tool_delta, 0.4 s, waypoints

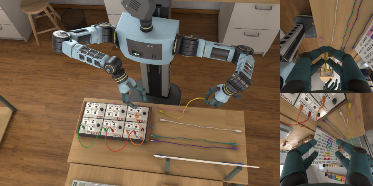R -95 1132 576, 47 72 -51, 73 1 68, 47, tips 19 -32 131, 19 31 131, -19 32 131, -19 -31 131. L 258 1158 581, -43 90 6, -18 -1 -98, 0, tips 18 5 131, 19 -6 131, -19 -11 130, -19 8 130. Base. Camera 1383, -7 87 48, 100 8 0

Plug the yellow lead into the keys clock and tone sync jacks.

R521589544480503479501t500500500i500500500m500500500r500500500 L385495468499481497501t500492496i500514493m500510496r500490496
